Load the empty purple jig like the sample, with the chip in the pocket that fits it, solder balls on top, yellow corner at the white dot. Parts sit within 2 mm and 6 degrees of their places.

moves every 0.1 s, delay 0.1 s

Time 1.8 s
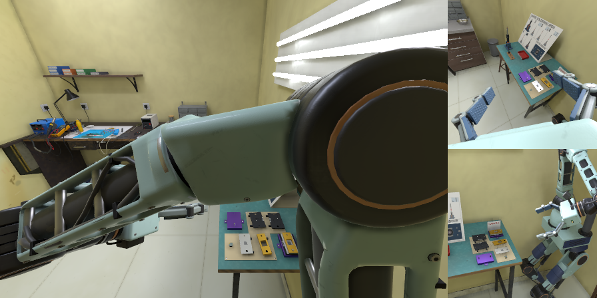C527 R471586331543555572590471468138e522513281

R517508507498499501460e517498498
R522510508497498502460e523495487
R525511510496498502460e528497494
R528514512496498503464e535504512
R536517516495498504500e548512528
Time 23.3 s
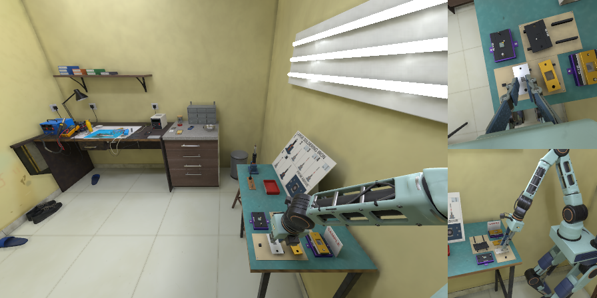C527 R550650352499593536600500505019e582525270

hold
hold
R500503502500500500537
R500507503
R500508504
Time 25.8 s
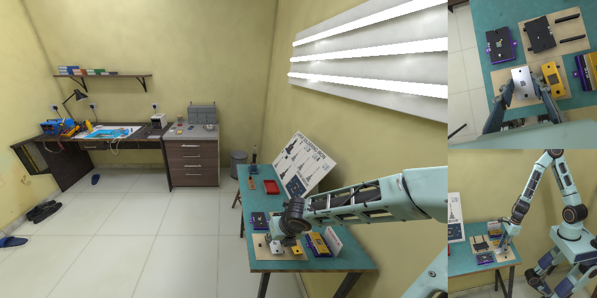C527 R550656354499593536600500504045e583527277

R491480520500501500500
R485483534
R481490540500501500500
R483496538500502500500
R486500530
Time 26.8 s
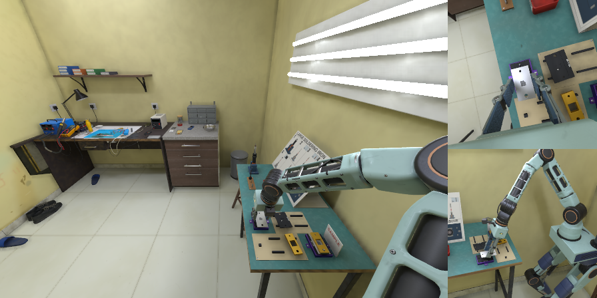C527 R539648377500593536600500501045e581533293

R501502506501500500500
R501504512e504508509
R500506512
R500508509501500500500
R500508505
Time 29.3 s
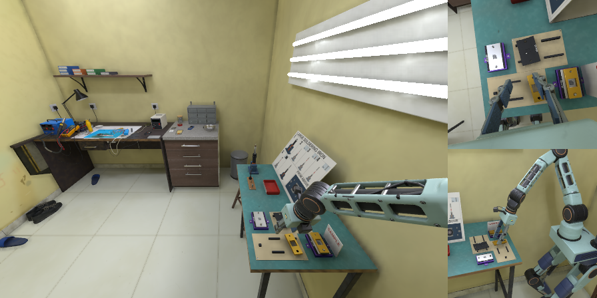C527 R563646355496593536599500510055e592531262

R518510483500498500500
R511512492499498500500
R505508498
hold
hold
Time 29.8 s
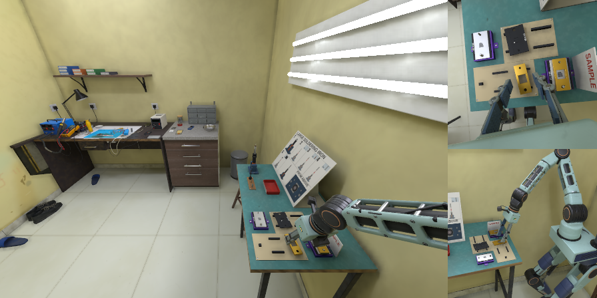C527 R569650350495593536599500513055e596534257

hold
R498504503499500496489
R497507506497500492500
R497508506497500493500
R499508505499500496500
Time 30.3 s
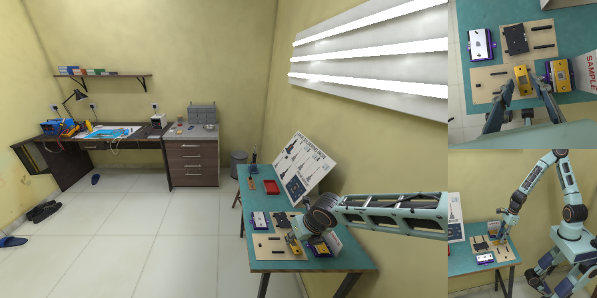C527 R568652352502594534599494513044e592531263

R500508503
R500507503
R500505502
R500504501
hold
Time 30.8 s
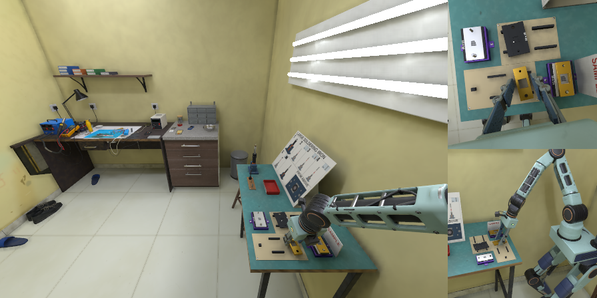C527 R567655354503594533599492513044e591531269

hold
hold
R500500500500500500483
hold
hold
hold
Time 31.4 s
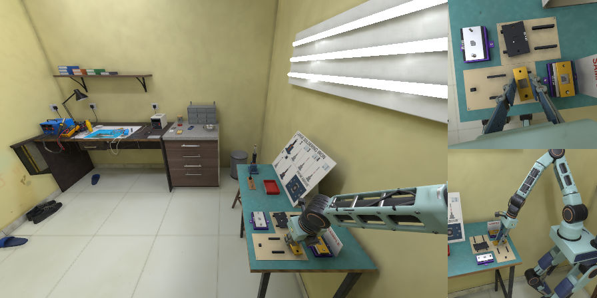C527 R568656354503594533599492513034e591531270

hold
R500500500500500500493
R499494500500500500504e501500496
R498485501
R491479508500502501500
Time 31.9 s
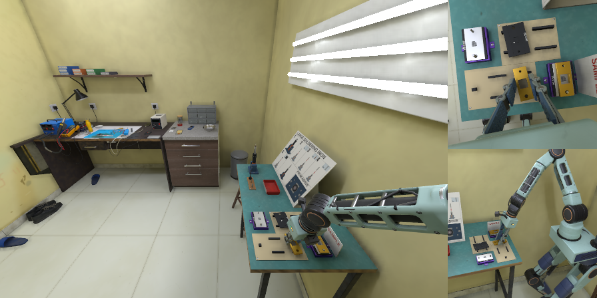C527 R567653354504594533599492513033e591531268

R477480519501503502500
R466485529501504503500
R460491534502505504500
R460496534502505504500
R463499531502504503500
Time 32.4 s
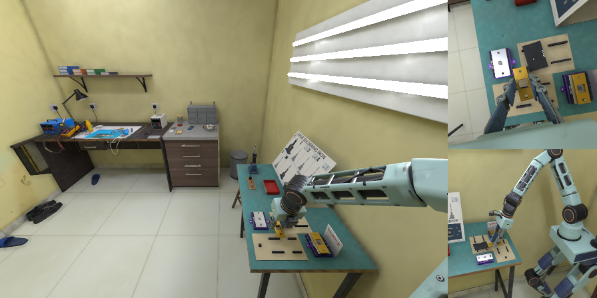C527 R550646368501594534600497505033e585530281

R470501525502503503500
R479504518502502502500e494506521
R488504510502502501500e497505513
R495501504e499502505
R499499500
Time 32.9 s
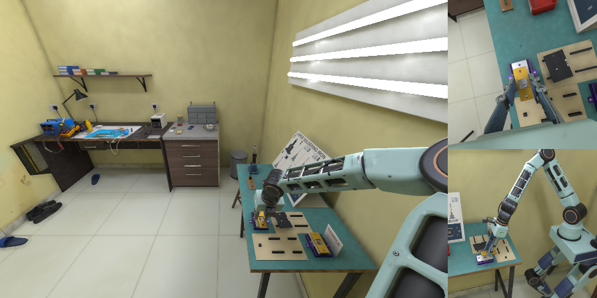C527 R540648377500593536600500501033e581532292

hold
hold
R501501506
R501504513
R500507514
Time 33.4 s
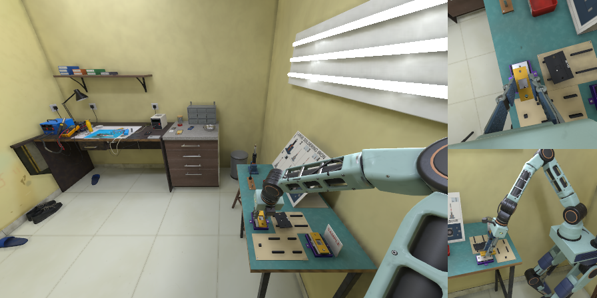C527 R540649379500593536600500501033e582534294

R500508510500501500500
R500508505
R501509501
R500507500
R500504500
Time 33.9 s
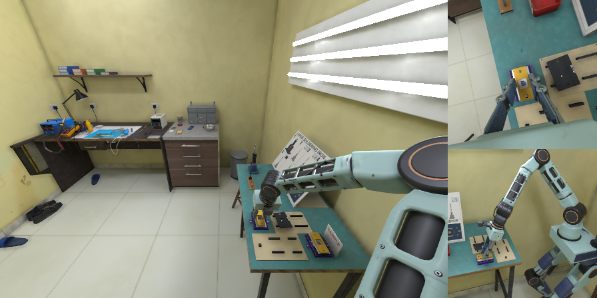C527 R540653382500593536600500500033e582537299

hold
R500501499
hold
hold
R500501500500500500519
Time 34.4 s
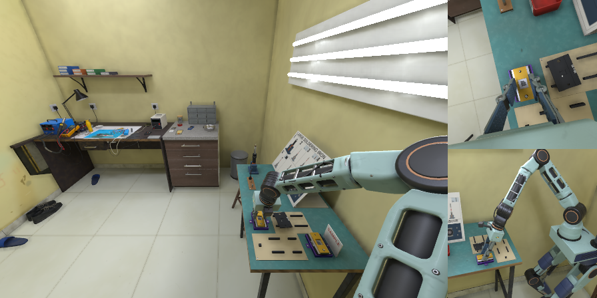C527 R540654382500593536600500500033e582537299

hold
hold
hold
hold
hold
R500496498
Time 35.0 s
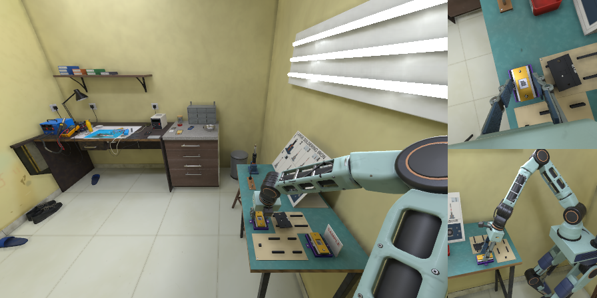C527 R540654382500593536600500500052e582537299

R500488495
R500479492
R500471491
R500467491
R500467491e501489476
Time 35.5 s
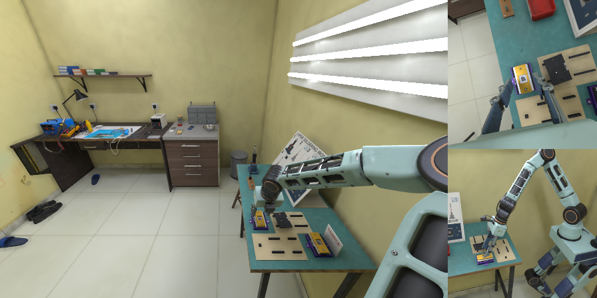C527 R540641378500593537600500500052e580530289

R500472493
R500479495
R500486497
hold
hold
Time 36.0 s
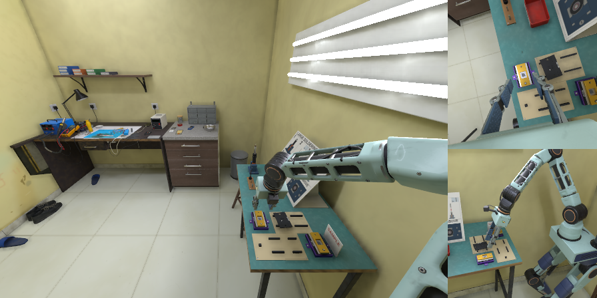C527 R540631375501593537600500500052e580527282

hold
hold
hold
hold
hold
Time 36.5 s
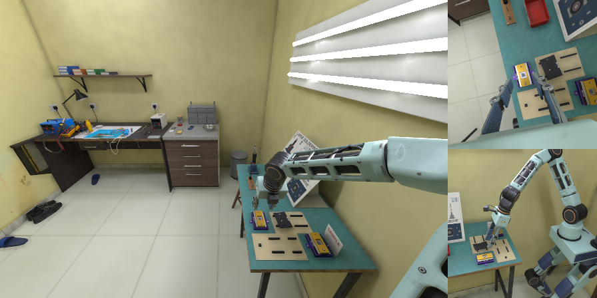C527 R540631376500593537600500500052e580527282

hold
hold
hold
hold
hold
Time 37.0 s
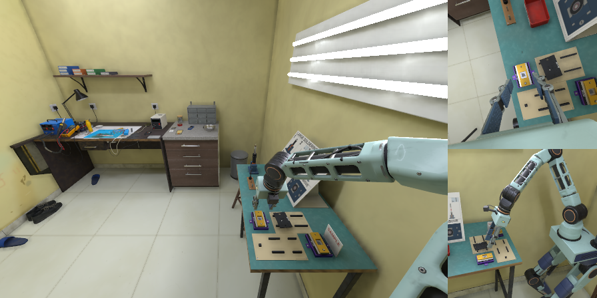C527 R540631376500593537600500500052e580527282

done
